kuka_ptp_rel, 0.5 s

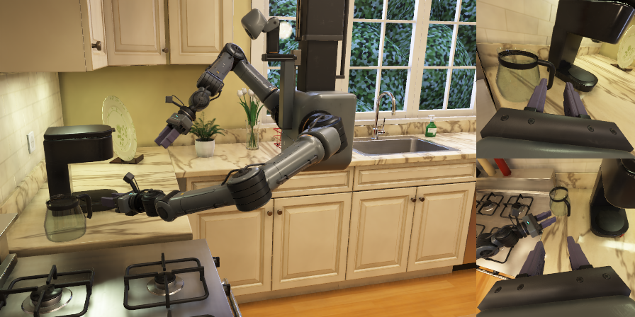R joints 140 27 -125 120 -40 -10 -24, 549 -44 287, 67 32 -67, 44 -90 0, 44. L joints 71 37 -97 81 13 -4 -100, 724 62 118, 75 -64 -14, -64 -76 3, 34. Torso joints 436. Base. Camera 482 1362 589, -14 -96 -25, -99 15 0

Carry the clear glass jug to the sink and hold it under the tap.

L: PTP_REL {A1 -1.31, A2 -10.24, A3 0.95, A4 -15.61, A5 0.03, A6 5.78, A7 0.72}
